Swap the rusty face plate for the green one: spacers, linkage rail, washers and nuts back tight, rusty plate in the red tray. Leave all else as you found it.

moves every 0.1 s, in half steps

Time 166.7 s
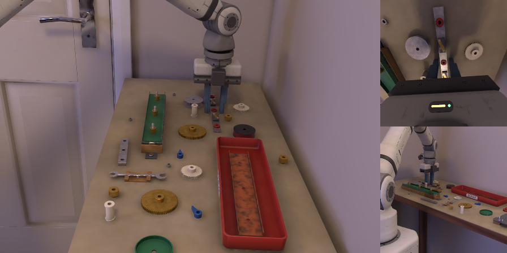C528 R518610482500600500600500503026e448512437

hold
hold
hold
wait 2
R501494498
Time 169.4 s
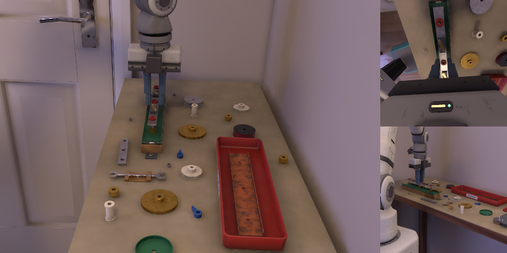C528 R483597461500600500600500503018e420483420

hold
R500502500
R502506501
R500508500
R500508500
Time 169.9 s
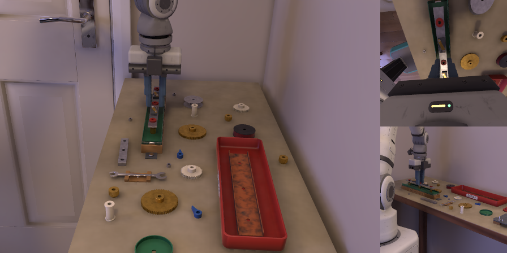C528 R483598461500600500600500503018e421484420

R500508500
R500510500
R500510500
R500510500
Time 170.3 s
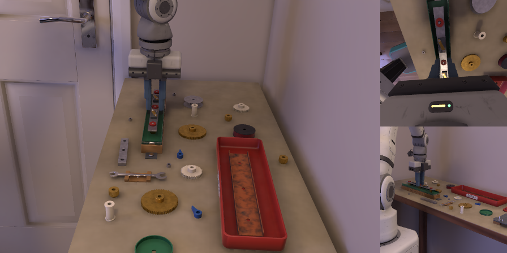C528 R483600461500600500600500503018e422484421

R500506500
hold
hold
R500500500500500500510
R500500500500500500508
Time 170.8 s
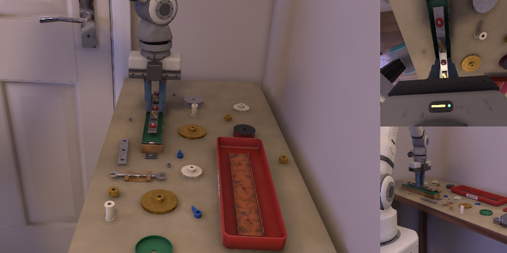C528 R483601461500600500600500503019e422485421

hold
hold
R500498500
R500486500
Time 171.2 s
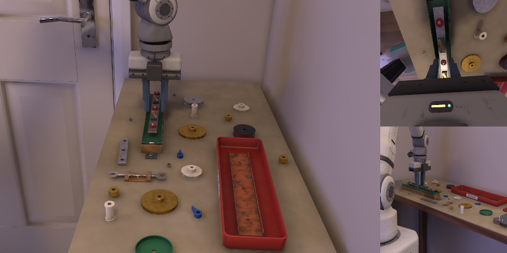C528 R483601461500600500600500503026e422485421

R497474501500496500500
R483466504500474500500
R466466509500450500500
R443484516500426500500
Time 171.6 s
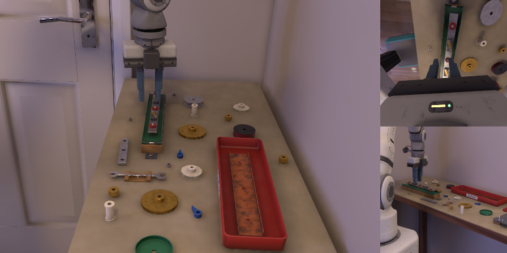C528 R480595462500600500598500521026e418482419

R429510519500412500500
R444540514500414500500
R470556507500424500500
R489554502500444500500
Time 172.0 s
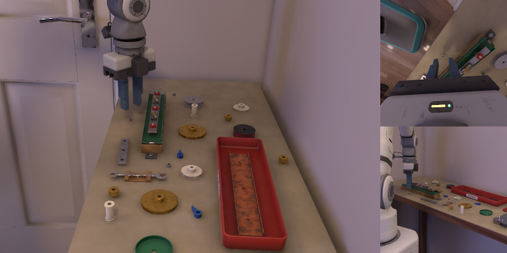C528 R468603464500600500565500576026e414481421

R497538501500464500500
R500518500500482500500
hold
hold
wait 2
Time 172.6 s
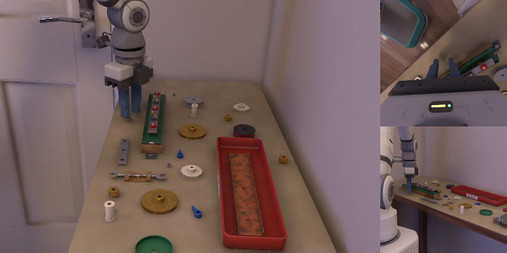C528 R468606465500600500555500583026e417483423

R500506500500498500490
R500512500500496500500
R500516500
R499516497
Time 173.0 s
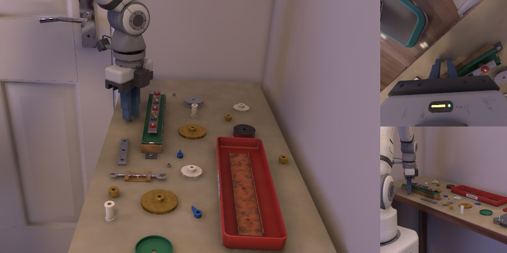C528 R468608465500600500554500584016e418484424

R499510497
R500504500
hold
hold
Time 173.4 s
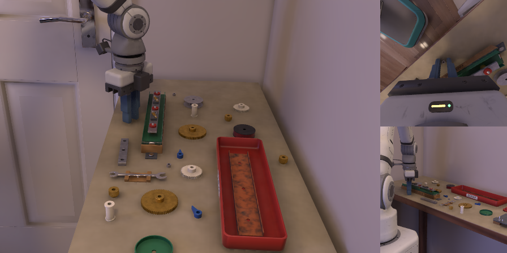C528 R468610465500600500554500584016e419484425

R500500500500500500484
hold
hold
hold
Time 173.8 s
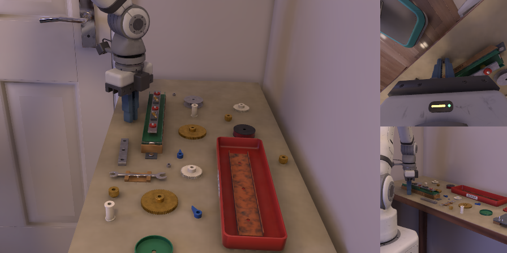C528 R468610465500600500554500584007e419484425

R500496500
R500486500500498500500
R500472500500490500500
R500452500500470500500
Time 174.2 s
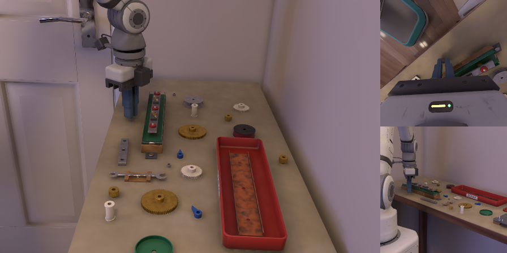C528 R468606465500600500549500587007e417483424

R504436498500448500500
R526436493500424500500
R551448487500412500500
R566470482500416500500
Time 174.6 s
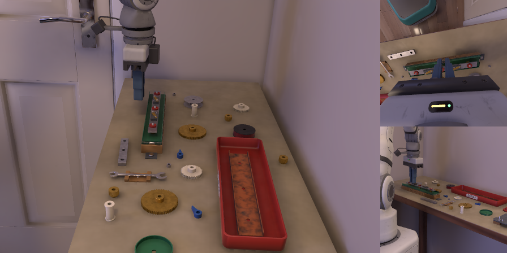C528 R474595463500600500505500600007e414481419

R566492482500432500500
R542510489501454498500
R519522496499476497500
R501516498499490497500
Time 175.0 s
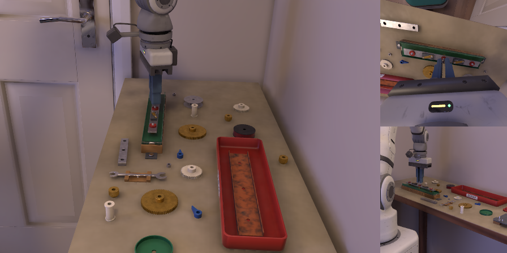C528 R483596461500600500468500595007e420483420

hold
hold
hold
R500502500
R502504501
